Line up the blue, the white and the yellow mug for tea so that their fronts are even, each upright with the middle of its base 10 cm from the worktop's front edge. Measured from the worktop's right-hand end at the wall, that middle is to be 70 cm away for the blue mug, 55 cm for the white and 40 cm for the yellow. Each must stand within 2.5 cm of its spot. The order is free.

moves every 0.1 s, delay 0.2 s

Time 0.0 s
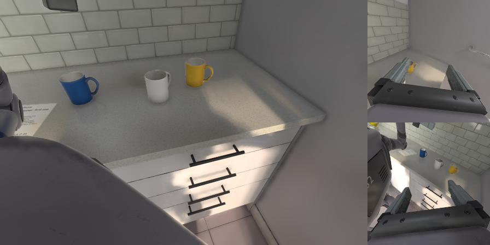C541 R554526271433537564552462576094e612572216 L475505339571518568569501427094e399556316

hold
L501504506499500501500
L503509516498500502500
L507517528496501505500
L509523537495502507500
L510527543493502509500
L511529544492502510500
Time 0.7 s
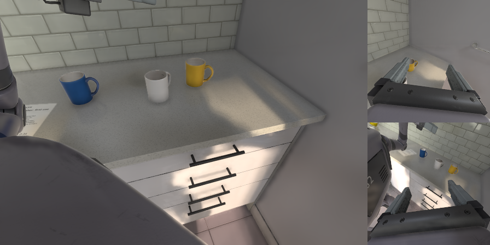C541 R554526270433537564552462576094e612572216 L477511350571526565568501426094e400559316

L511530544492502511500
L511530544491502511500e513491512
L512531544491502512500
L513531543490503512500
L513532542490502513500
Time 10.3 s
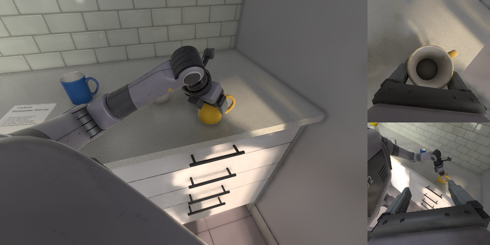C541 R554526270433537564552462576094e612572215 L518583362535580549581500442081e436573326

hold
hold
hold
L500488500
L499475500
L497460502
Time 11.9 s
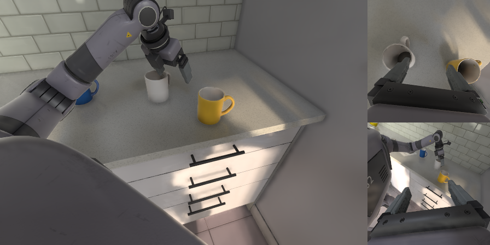C541 R554526270433537564552462576094e612572216 L483565378524589540587499450094e417556327

L474501513
L487500507499499501500
hold
hold
hold
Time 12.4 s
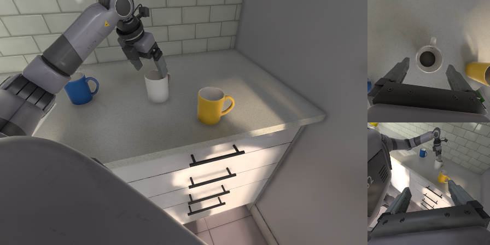C541 R554526271433537564552462576094e612572216 L468565385520591536589499454094e412554326

L503506501501501500500
L506513503
L507523507
L507530510
L507532511
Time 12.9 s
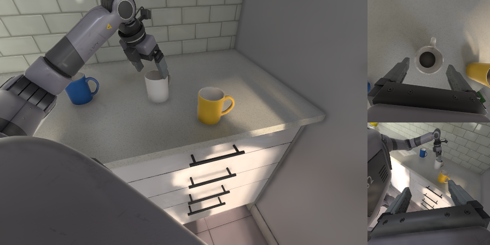C541 R554526271433537564552462576094e612572216 L469567386520591536588500453094e412555325

L506529510
L505522508
L503515505
L501507503
L500502501
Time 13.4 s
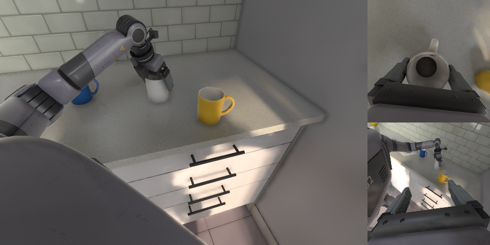C541 R554526270433537564552462576094e612572216 L472583391519591536588500453094e414560325

L500500500
L500500500500500500460
L500500500500500500460
L500500500500500500460
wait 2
L500500500500500500490
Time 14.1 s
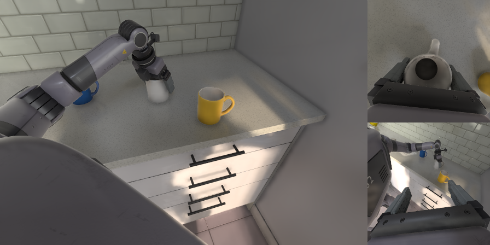C541 R554526271433537564552462576094e612572216 L473584392519591536588500453084e414560325

L500498500500500500490
L500492500500500500490
L500484500
L500480500
L500481500
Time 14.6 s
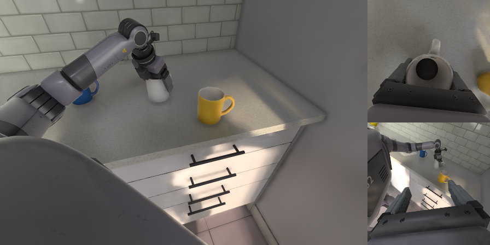C541 R554526270433537564552462576094e612572215 L473581392519591536588500453082e415559325

L500488500
hold
hold
hold
L503499489500502500500
L506499476500504500500
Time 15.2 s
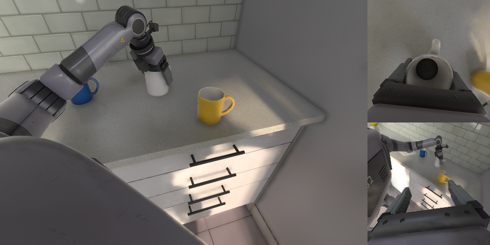C541 R554526270433537564552462576094e612572215 L473576392520591536588500453082e416557326

L508498463500507500500
L510498454500510500500
L512499448500513500500e485503491
L513500446499514500500
L512504448499513500500
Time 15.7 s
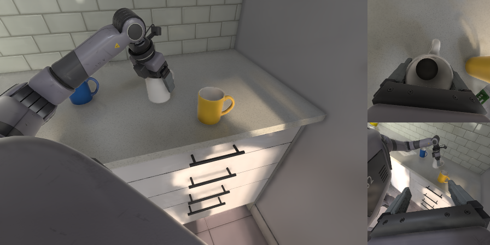C541 R554526271433537564552462576094e612572215 L477576375524591534582500443082e409558322

L510509453499511500500
L507515467499507500500
L504517482
L502515493
L501510498500500500512
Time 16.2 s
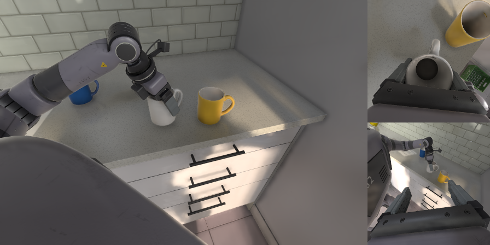C541 R554525271433537564552462576094e612572216 L483580354529591529570500429082e404559319

hold
hold
hold
hold
L500501500
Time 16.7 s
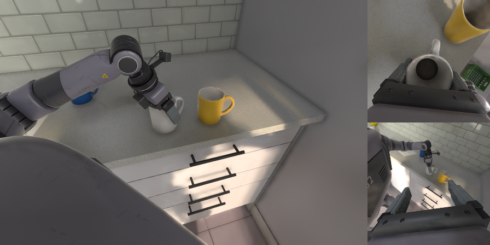C541 R554525270433537564552462576094e612572216 L483584353529591529570500429094e403560318

hold
hold
hold
L500488500
L500474500
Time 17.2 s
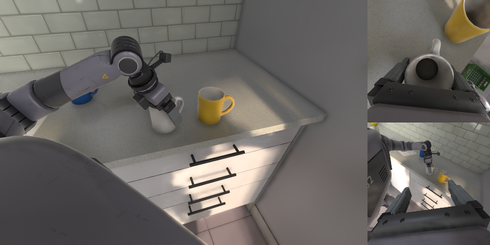C541 R554525271433537564552462576094e612572216 L483584353529591529570500429094e403560318

L500460500
L498453501500499500500
L488460506500492500500e505480508
L477473512500485500500e489477499
L469487515500481500500e484483493
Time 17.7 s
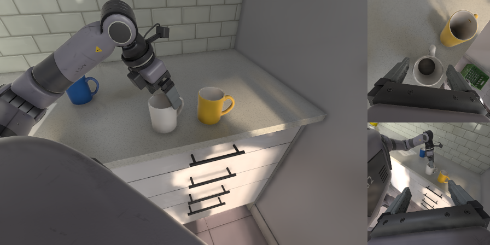C541 R554525271433537564552462576094e612572216 L482567353529591529571500430094e407557322

L469495515500480500500e482490490
L470499514500480500500
L471499513500480500500
L472500512500481501500
L474501512500481501500
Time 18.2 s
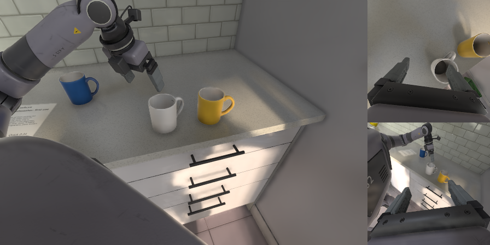C541 R554526271433537564552462576094e612572216 L465562360516591538592499462094e398548318

L474501512500480500500
L475501511500480500500
L475501510500480500500
L476502510500481500500
L475501510500481500500
